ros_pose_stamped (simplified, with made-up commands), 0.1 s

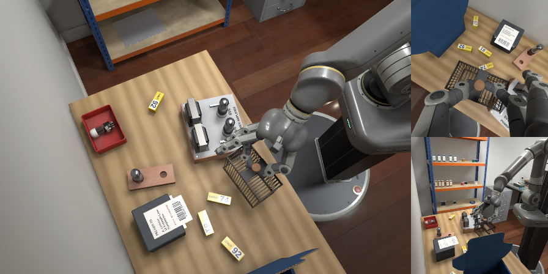R 474 219 190, 36 37 -86, 77 -64 4, 17, tips 0 -22 175, 30 99 175, 0 19 178, -30 99 175. Base. Camera 660 440 943, -7 -38 -92, -100 8 4
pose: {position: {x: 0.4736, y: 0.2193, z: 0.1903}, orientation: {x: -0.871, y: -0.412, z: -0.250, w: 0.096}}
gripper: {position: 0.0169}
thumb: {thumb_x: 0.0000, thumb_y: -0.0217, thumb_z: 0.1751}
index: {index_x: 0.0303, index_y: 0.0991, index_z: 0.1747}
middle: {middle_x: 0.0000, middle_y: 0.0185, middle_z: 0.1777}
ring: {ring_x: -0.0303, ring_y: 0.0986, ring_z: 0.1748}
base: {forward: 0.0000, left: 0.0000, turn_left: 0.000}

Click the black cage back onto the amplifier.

pose: {position: {x: 0.4785, y: 0.1985, z: 0.2422}, orientation: {x: -0.878, y: -0.397, z: -0.252, w: 0.092}}
gripper: {position: 0.0014}
thumb: {thumb_x: 0.0000, thumb_y: 0.0063, thumb_z: 0.1611}
index: {index_x: 0.0303, index_y: 0.0961, index_z: 0.1757}
middle: {middle_x: 0.0000, middle_y: -0.0245, middle_z: 0.1517}
ring: {ring_x: -0.0303, ring_y: 0.0949, ring_z: 0.1765}
base: {forward: -0.0001, left: 0.0000, turn_left: 0.000}
